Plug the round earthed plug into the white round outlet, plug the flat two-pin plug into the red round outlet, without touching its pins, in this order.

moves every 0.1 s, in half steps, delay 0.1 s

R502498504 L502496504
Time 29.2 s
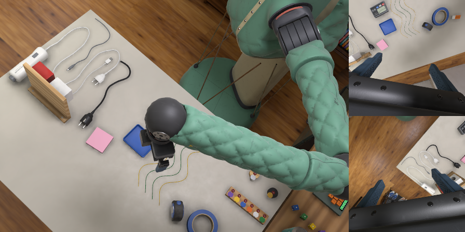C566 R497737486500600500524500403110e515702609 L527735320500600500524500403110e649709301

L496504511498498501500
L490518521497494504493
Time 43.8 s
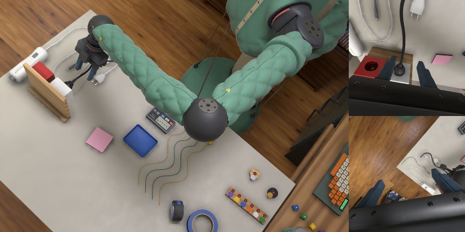C566 R497737486500600500524500403110e515701609 L473812412475593471575499433049e562720335

L591552543525504478500e511546477
L575564538522502482500e504550482
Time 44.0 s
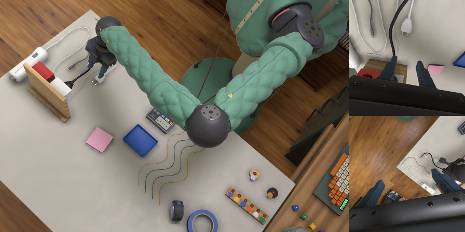C566 R497737486500600500524500403110e515701609 L483818417482596480574500432045e564724332

L549574527514502488500
L523580520508502494500
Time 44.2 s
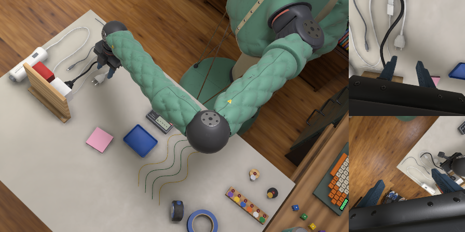C566 R497737486500600500524500403110e515701609 L488826420486598486573500432045e564729331

L497574521
L480556526e457540535
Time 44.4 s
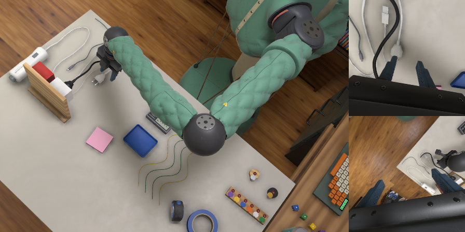C566 R497737486500600500524500403110e515701609 L488834422487598487573501431045e562734332

L471530531e457522540
L477508525500500500500
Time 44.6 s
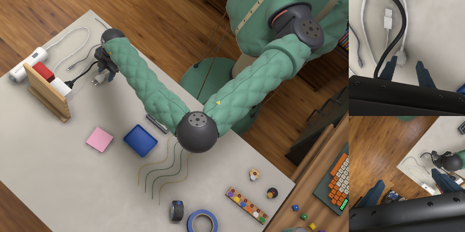C566 R496737486501600500524500403110e515701609 L485838425488598487573500432045e558736336

L490500512
hold
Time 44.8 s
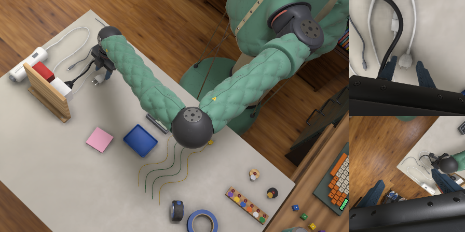C566 R496737486500600500524500403110e515701609 L483839427488598487573500432045e556736337

hold
L502498499
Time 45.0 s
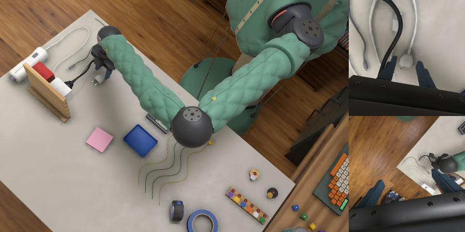C566 R497737486500600500524500403110e515701609 L483839427488598487573500432045e556736337

hold
hold
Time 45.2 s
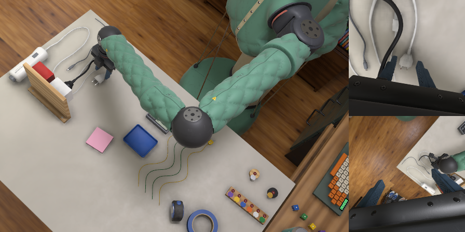C566 R497737486500600500524500403110e515701609 L483839427488598487573500431045e556736337

L500498500
hold
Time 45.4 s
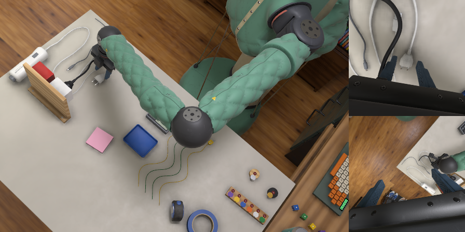C566 R496737486500600500524500403110e515701609 L483839427488598487573500432045e556736338

hold
hold
L501510497
